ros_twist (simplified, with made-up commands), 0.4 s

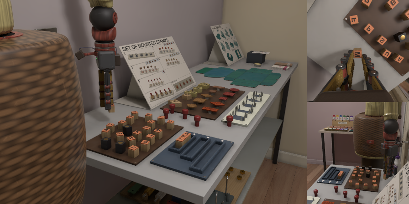R 534 167 70, 0 0 -100, -66 -75 0, 19. Camera -181 -488 395, 79 52 -32, 55 -84 1

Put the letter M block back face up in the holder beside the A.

twist: {linear: {x: 0.035, y: -0.193, z: 0.020}, angular: {x: 0.00, y: 0.01, z: -1.44}}
gripper: {position: 0.011}
